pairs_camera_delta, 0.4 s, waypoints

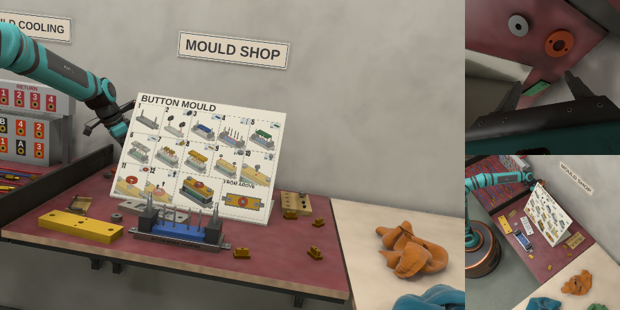R -331 0 1375, 33 83 45, -47 -27 84, 85. Base. Camera 444, 11 -96 -24

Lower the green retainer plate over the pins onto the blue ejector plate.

position x=+120 y=+42 z=+35 rotation rx=+1.4 ry=+25.6 rz=-3.5 | base forward=+0 left=+0 turn_left=+0.0
